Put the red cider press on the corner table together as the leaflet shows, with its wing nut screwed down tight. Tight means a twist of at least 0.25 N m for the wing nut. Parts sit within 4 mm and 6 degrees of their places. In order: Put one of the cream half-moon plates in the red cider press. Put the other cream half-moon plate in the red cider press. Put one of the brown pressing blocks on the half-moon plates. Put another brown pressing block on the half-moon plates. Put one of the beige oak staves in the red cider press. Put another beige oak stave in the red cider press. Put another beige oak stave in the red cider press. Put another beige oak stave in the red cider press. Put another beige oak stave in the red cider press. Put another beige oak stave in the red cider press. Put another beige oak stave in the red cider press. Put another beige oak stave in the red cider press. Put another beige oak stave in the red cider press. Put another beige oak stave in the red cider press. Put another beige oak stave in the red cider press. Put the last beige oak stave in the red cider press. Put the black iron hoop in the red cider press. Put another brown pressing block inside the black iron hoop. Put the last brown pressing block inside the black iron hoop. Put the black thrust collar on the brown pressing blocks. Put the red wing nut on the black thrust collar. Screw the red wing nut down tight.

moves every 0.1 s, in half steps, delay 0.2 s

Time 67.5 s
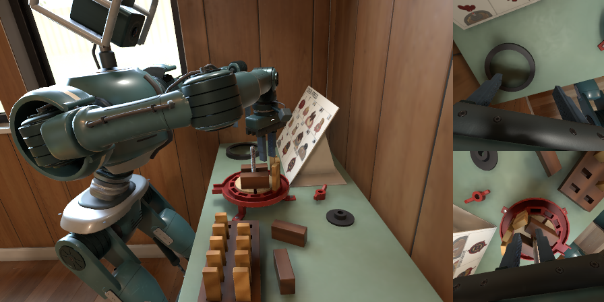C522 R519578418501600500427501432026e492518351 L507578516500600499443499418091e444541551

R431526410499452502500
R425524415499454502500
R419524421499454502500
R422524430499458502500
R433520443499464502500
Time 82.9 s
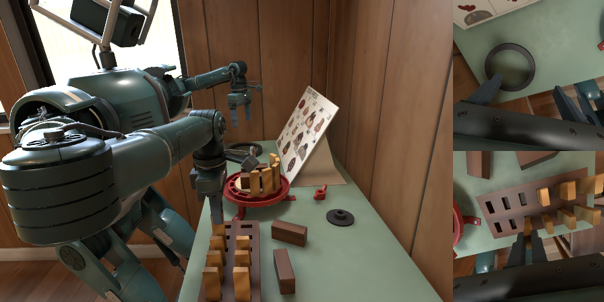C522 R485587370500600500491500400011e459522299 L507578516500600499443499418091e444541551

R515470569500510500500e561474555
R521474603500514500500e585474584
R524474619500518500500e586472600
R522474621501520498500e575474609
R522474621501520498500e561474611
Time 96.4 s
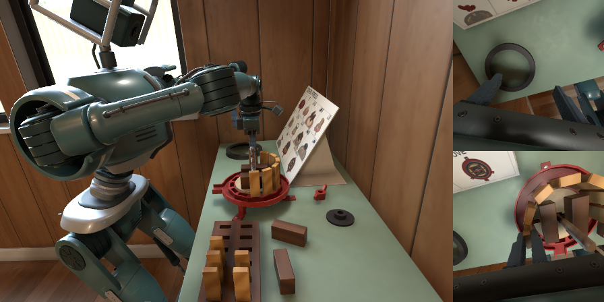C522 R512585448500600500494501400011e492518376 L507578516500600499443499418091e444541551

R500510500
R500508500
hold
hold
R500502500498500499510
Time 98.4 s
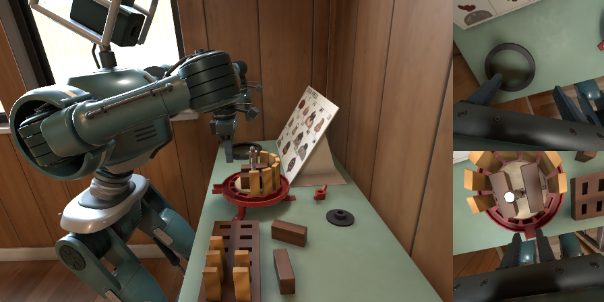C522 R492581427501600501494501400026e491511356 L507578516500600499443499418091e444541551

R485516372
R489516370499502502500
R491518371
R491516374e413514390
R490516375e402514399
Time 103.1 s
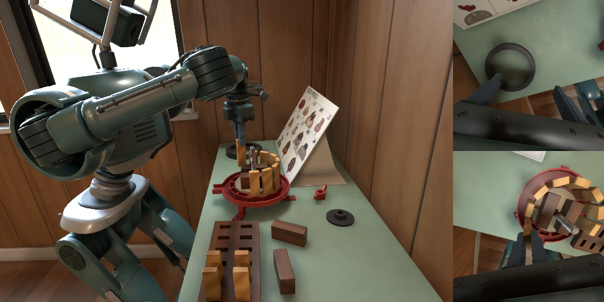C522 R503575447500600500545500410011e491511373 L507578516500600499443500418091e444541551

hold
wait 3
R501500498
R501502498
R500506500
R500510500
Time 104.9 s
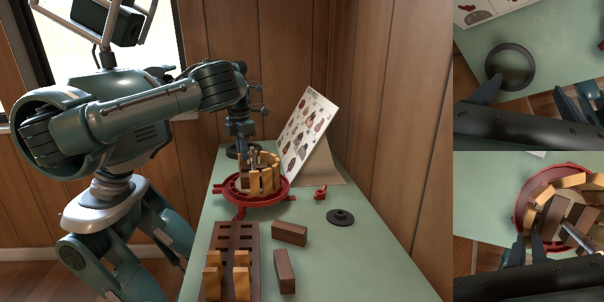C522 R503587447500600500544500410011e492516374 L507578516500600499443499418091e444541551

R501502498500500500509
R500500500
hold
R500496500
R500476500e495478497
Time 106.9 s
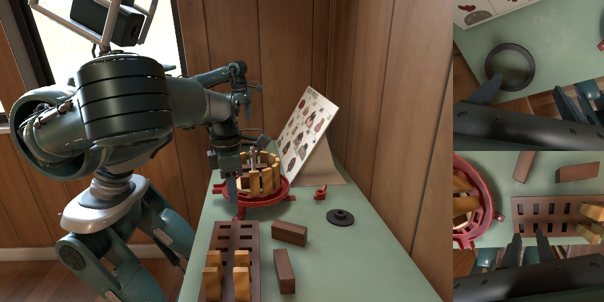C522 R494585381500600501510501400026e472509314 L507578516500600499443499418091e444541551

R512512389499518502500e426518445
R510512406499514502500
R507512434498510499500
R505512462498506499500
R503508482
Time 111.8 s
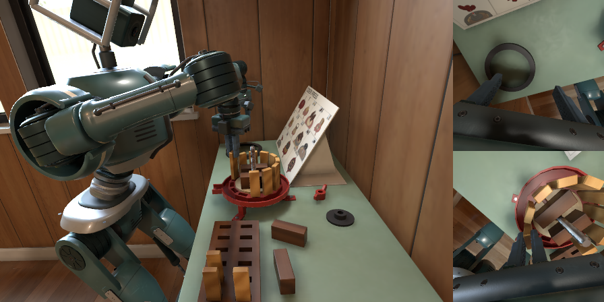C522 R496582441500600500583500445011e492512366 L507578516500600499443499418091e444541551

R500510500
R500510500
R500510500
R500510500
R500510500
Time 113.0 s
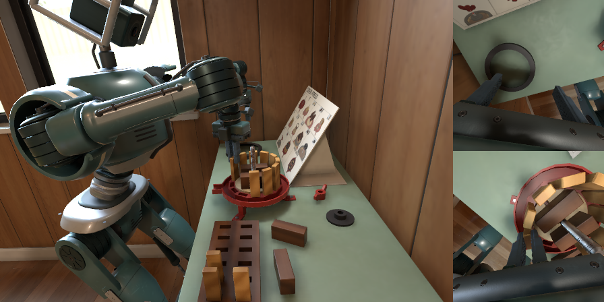C522 R496587441500600501583500444011e492514367 L507578516500600499443499418091e444541551

hold
hold
R500488500
R500466500
R499456494500502500500
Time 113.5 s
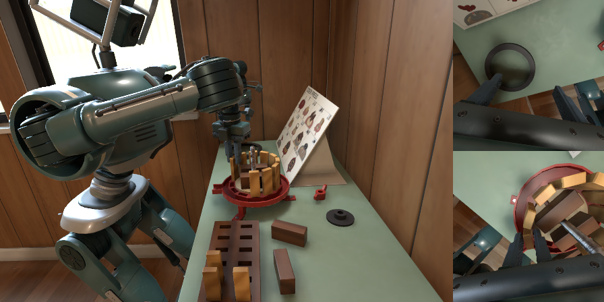C522 R496587441500600501583500444020e492515367 L507578516500600499443499418091e444541551

R498464486500504500500
R495480462500512500500e494478464
R491496430499524502500e492480435
R487508403499532502506e487486408
R485514386500538500500e479490395
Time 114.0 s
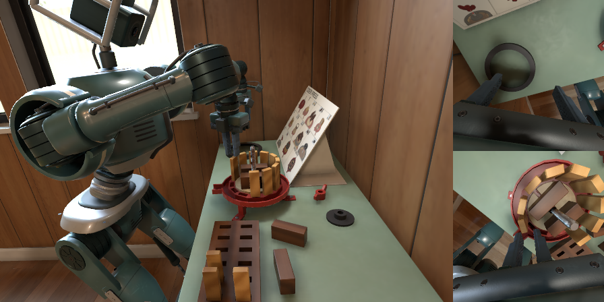C522 R495579435501600501579500438020e491509362 L507578516500600499443499418091e444541551

R484514381500540500500e467490387
R484514381499540502500
R484516381499538502500
R484516381499538502500
R485514379498540499500e428504398
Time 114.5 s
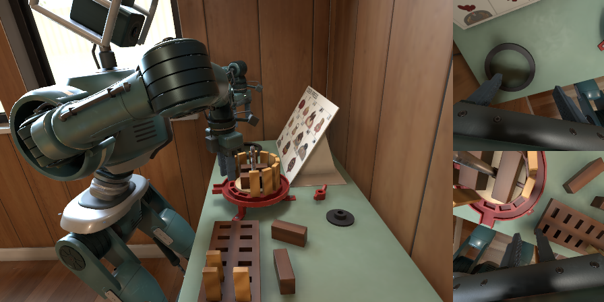C522 R491582406500600501554501416026e484507333 L507578516500600499443499418091e444541551

R483514378498540499500e414506400
R484514381499540502500e407512410
R484516381499540502500
R485514389499536502500
R486512402499530502500
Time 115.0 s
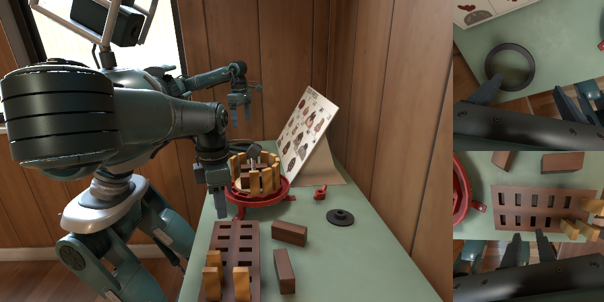C522 R486587369500600501515501401026e462509304 L507578516500600499443499418091e444541551

R490512427497524500500
R495512455497516500500
R497510476
R500504490500502500500
hold
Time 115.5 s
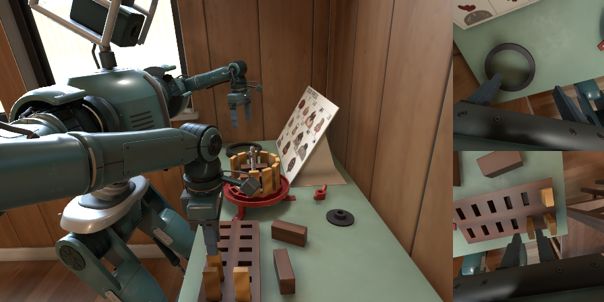C522 R484590350500600500492500400026e440516291 L507578516500600499443499418091e444541551

hold
R500516503498500499500
R500530503e514500505
R499530502498500499500e512502504
R500520500498500499474
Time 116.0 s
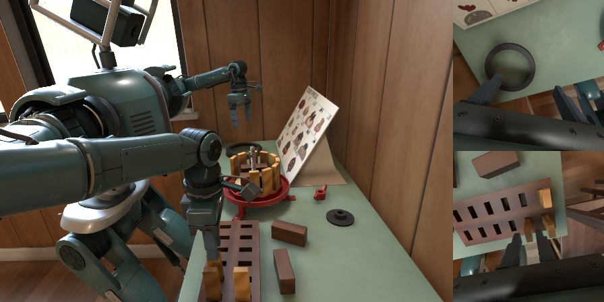C522 R484592349500600500491500400026e439517290 L507578516500600499443499418091e444541551

R500512500500500500500
R500506500
R500502500
R500502500
hold
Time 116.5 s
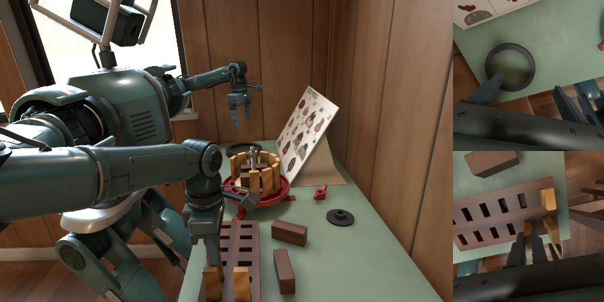C522 R483597349500600500491500400011e441518291 L507578516500600499443499418091e444541551

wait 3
R500476500
R499450502
R499436504500502500500
R501436513500508500500
R506456541500522500500
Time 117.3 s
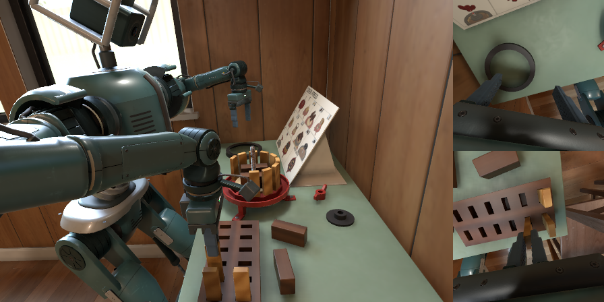C522 R483590349501600500491500400011e439516291 L507578516500600499443499418091e444541551

R510478573500538500500e570462537
R513490600502552501500e595456557
R515492614502560501500e605458576
R515494621502564501500e603464590
R514494622503566500500
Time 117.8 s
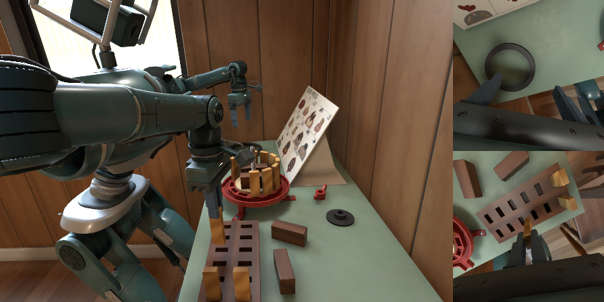C522 R486581367500600499459499409011e452507299 L507578516500600499443500418091e444541551

R514494622503566500500
R516492624503566500500
R517492622501566498500e558476616
R515494621501564498500e544478619
R513494617503562500500e531486612
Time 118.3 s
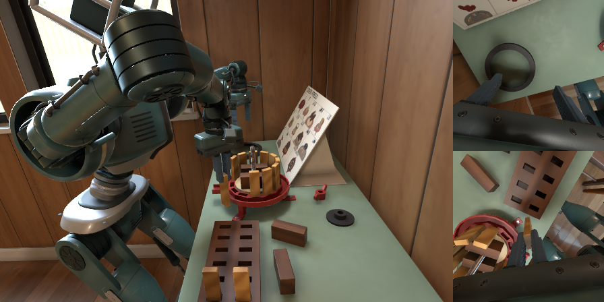C522 R489579401499600499413499451011e477499327 L507577516500600499443500418091e444541551

R513494610503558500500
R512498587503548500500
R509506563501534498500
R506516533501520498500
R504524512
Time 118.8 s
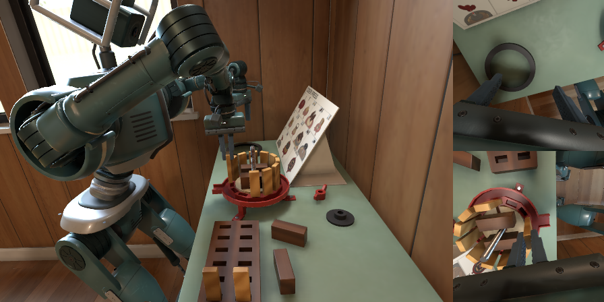C522 R492579429499600500400499500011e485496357 L507578516500600499443500418091e444541551

R503516502
hold
hold
hold
R500502497
R497506493499502502500
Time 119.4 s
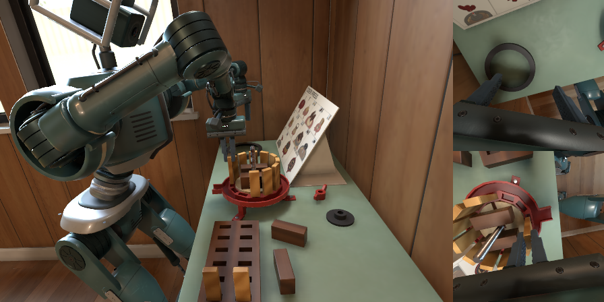C522 R493582432500600500400500506011e487498362 L507578516500600499443499418091e444541551

R497508493
R499508494
R501510498
R500510500
R499510502
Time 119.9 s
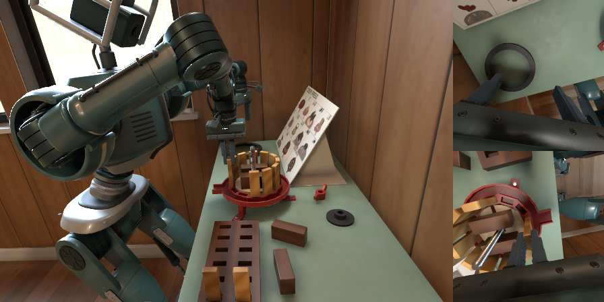C522 R492584430499600500400499507011e487498361 L507578516500600499443499418091e444541551

R500510500
R500510500
R500510500
R500510500
hold
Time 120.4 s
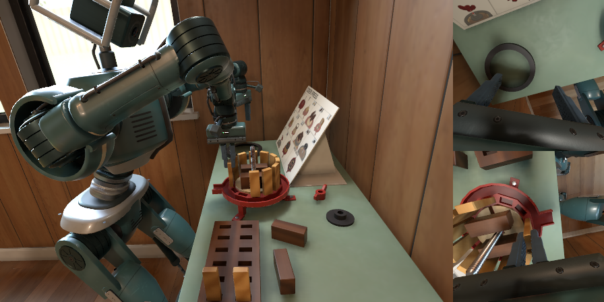C522 R492587431499600500400499507011e487500362 L507578516500600499443499418091e444541551

hold
R500500500
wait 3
R500500500500500500510
R500500500500500500509
hold
hold
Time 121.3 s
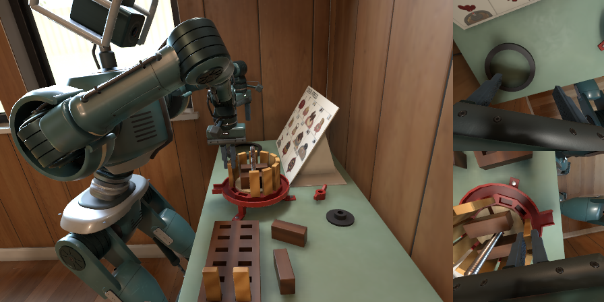C522 R492587431499600500400499507012e488500362 L507578516500600499443499418091e444541551

R500496500
R500478500
R500460497
R501462488500496500500
R501474474500486500500
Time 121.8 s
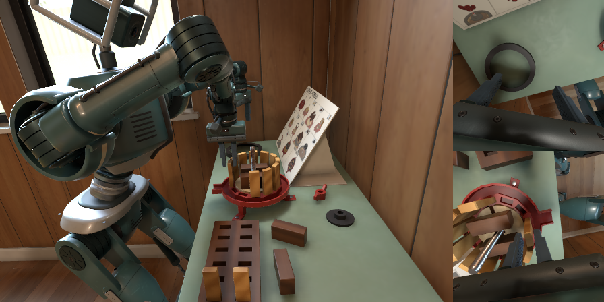C522 R492584431499600500400499507020e487499362 L507578516500600499443499418091e444541551

R503490441500472500500
R503504409500458500506
R505514389500448500500
R505516381500442500500e468514389
R503516377498442499500
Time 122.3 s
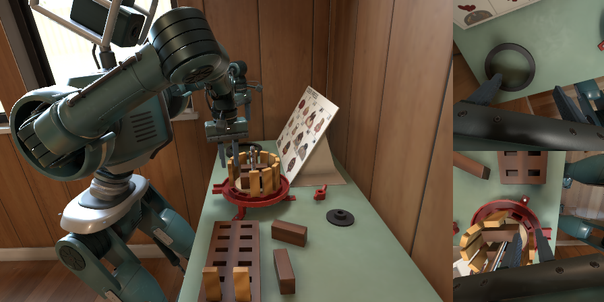C522 R493580415500600500402500481026e485498347 L507578516500600499443499418091e444541551

R503514377498442499500
R505514379499442502500
R505514379499442502500e430526404
R505514379498442499500e422524413
R505514379498440499500e416528421
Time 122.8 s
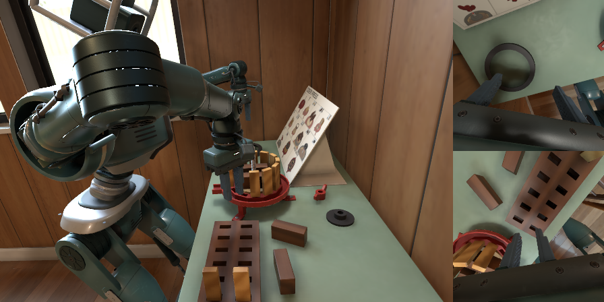C522 R495584381500600501427500432026e472504316 L507578516500600499443499418091e444541551

R502514379499440502500e415530433
R504512383499444502500e419530445
R505512396498450499500e430524460
R503512416498460499500
R503512443500472500500
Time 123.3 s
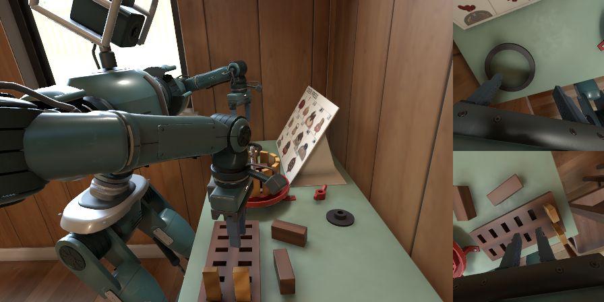C522 R496587351499600501468501405026e448512295 L507578516500600499443499418091e444541551

R503512468500484500500
R500506486497492500500
hold
hold
hold
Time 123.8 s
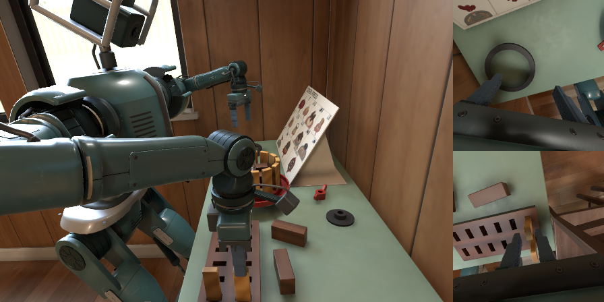C522 R496590337500600500492500400026e439516291 L507578516500600499443499418091e444541551

R502516501501502498500
R503532500
R501532498
R500524500498500499474
R500512500
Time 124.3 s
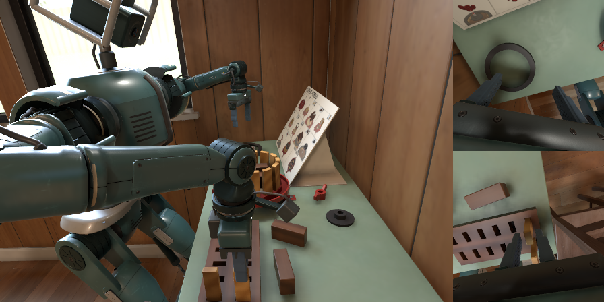C522 R497595337500600501491501400026e440517291 L507578516500600499443499418091e444541551

R500506500500500500500
R500502500
hold
hold
hold
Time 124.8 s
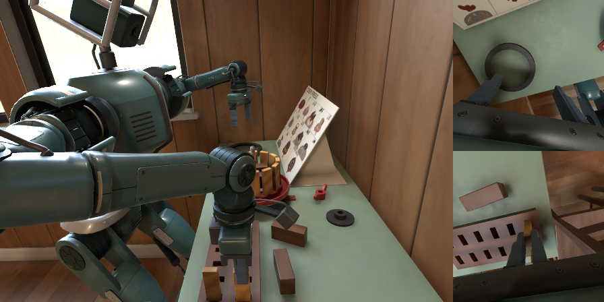C522 R497597337501600500491500400011e441518291 L507578516500600499443499418091e444541551

hold
R500474500
R499444502
R499430509
R501432520502504501500e501466508
R504448554502510501500
R505464589500516500500
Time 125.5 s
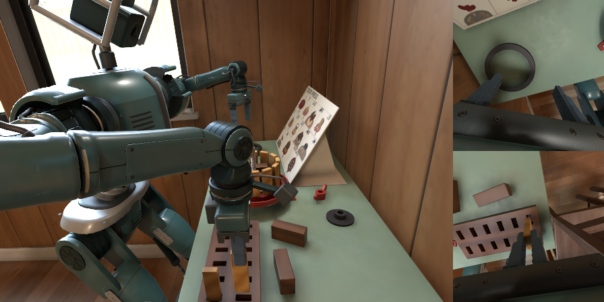C522 R496585338501600500490500400011e439516291 L507578516500600499443499418091e444541551

R508472613500520500500
R509472623500524500500
R506478627502524501500e587458574
R507486629502524501500e585460584
R509494629502524501500e582472595
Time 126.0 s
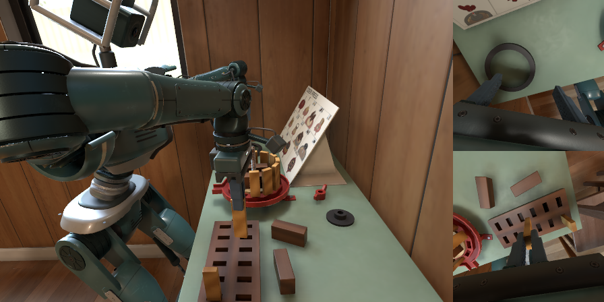C522 R498576366500600499473500404011e455505301 L507577516500600499443500418091e444541551

R509502629503524500500e575482602
R507510625503522500500e567490603
R506514619502522501500e558498605
R507518601501518498500
R506520575501514498500
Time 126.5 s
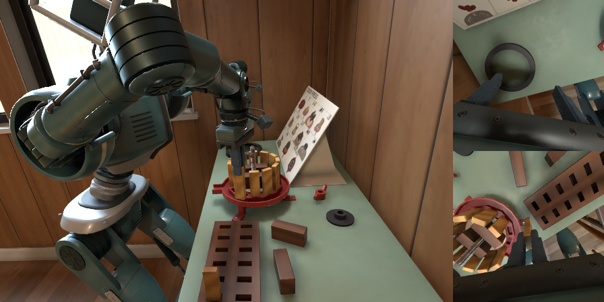C522 R499576401499600500452499412011e477498329 L507577516500600499443500418091e444541551

R504524542
R503528517
R502518501501502498500
R500506500
R500500500500500500500
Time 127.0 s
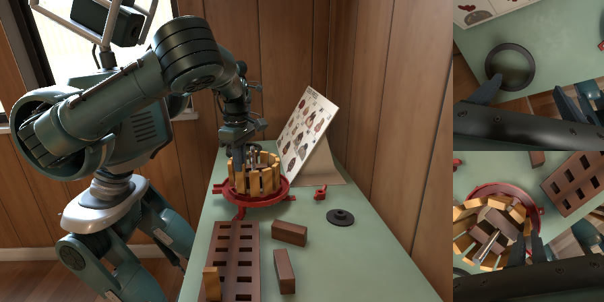C522 R500582415500600500445500417011e485500345 L507578516500600499443500418091e444541551

hold
R501500498
R503502500
R506504499497500500500
R503506500
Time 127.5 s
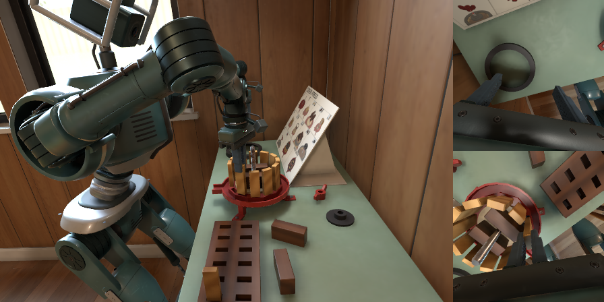C522 R500582415500600500444500417011e485501345 L507578516500600499443499418091e444541551

R500510500
R500510500
R500510500
R500510500
R500510500
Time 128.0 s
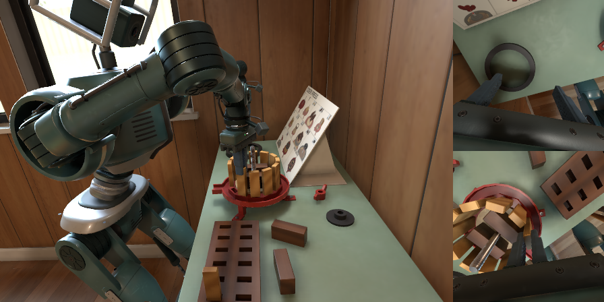C522 R501585415500600499444499417011e486502346 L507578516500600499443499418091e444541551

R501510498
R501510498
R500506500
hold
hold
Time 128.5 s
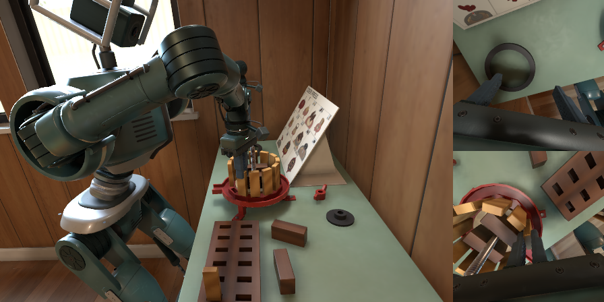C522 R501587415500600499444499417011e487503346 L507578516500600499443499418091e444541551

R500502500500500500510
R500502500500500500509
hold
hold
R500486500
R500466500
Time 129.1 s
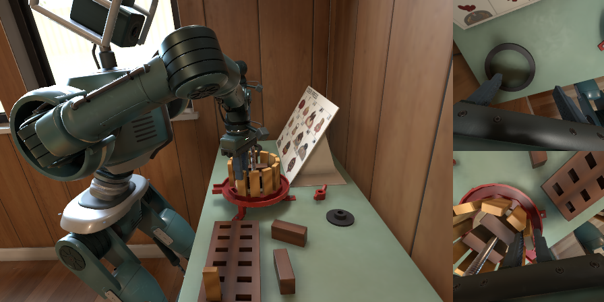C522 R501588415500600499444499417020e487503347 L507578516500600499443499418091e444541551

R499458494
R496464488500498500500e486476485
R491480464500492500500
R483498430500486500500
R477512403500482500506
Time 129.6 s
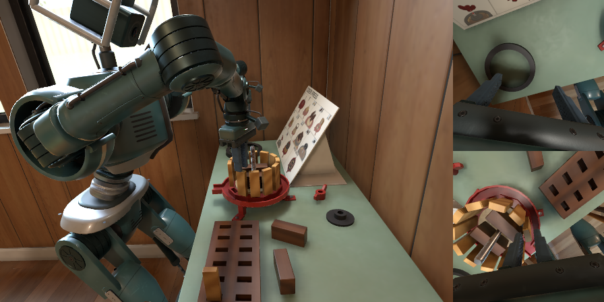C522 R501580413500600499445499417020e485499344 L507578516500600499443499418091e444541551

R472516390500480500500e451508399
R471518384500478500500e439510399
R472518383499478502500e429516399
R472518383499478502500e419522404
R471516382500478500500e407526410
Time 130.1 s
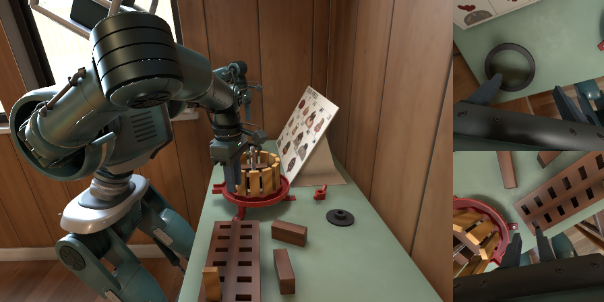C522 R494582387500600500460500408026e473500320 L507578516500600499443499418091e444541551

R470516383500478500500
R471518382499478502500
R474516391499480502500
R477514408497482500500
R482514429497486500500e429540472
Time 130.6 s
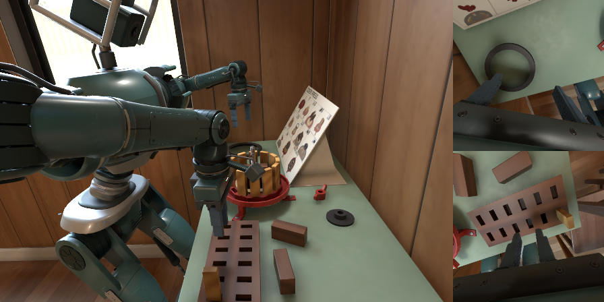C522 R487587355500600501481501402026e446509295 L507578516500600499443499418091e444541551

R491512454497492500500
R496510475
R500506490500498500500
hold
hold
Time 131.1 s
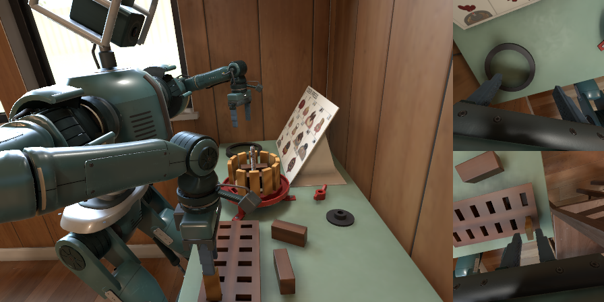C522 R483590338500600500492500400026e429518288 L507578516500600499443499418091e444541551

hold
R499514502497502500500
R498528503
R499528502498502499500
R500520500500502500474
